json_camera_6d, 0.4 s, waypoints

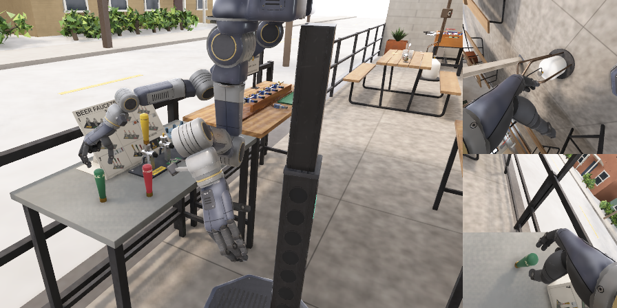R -456 27 1162, -3 91 42, -94 12 -33, 52, tips 15 13 125, 24 80 126, 6 81 125, -10 41 65, -22 39 59. L 21 173 749, 67 55 50, 23 -80 56, 96, tips 15 12 123, 21 -106 124, 4 -106 125, -13 -107 122, -28 -104 102. Base. Camera 682, 3 -91 -42
{"right": {"position": [-0.456, 0.027, 1.162], "rotation": [0.353, 0.400, -0.846, -0.935, 0.123, -0.332], "gripper": 0.052, "thumb": [0.015, 0.013, 0.125], "index": [0.024, 0.080, 0.126], "middle": [0.006, 0.081, 0.125], "ring": [-0.010, 0.041, 0.065], "little": [-0.022, 0.039, 0.059]}, "left": {"position": [0.021, 0.173, 0.749], "rotation": [-0.707, 0.259, 0.658, 0.229, -0.796, 0.560], "gripper": 0.096, "thumb": [0.015, 0.012, 0.123], "index": [0.021, -0.106, 0.124], "middle": [0.004, -0.106, 0.125], "ring": [-0.013, -0.107, 0.122], "little": [-0.028, -0.104, 0.102]}, "base": [0.000, 0.000, 0.000]}

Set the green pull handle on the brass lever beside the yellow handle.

{"right": {"position": [-0.467, 0.064, 1.182], "rotation": [0.361, 0.399, -0.843, -0.932, 0.128, -0.339], "gripper": 0.052, "thumb": [0.015, 0.014, 0.125], "index": [0.024, 0.080, 0.126], "middle": [0.006, 0.081, 0.125], "ring": [-0.010, 0.041, 0.065], "little": [-0.022, 0.039, 0.058]}, "left": {"position": [0.021, 0.173, 0.749], "rotation": [-0.708, 0.259, 0.657, 0.229, -0.796, 0.561], "gripper": 0.096, "thumb": [0.015, 0.012, 0.123], "index": [0.021, -0.106, 0.124], "middle": [0.004, -0.106, 0.125], "ring": [-0.013, -0.107, 0.122], "little": [-0.028, -0.104, 0.102]}, "base": [0.000, 0.000, 0.000]}
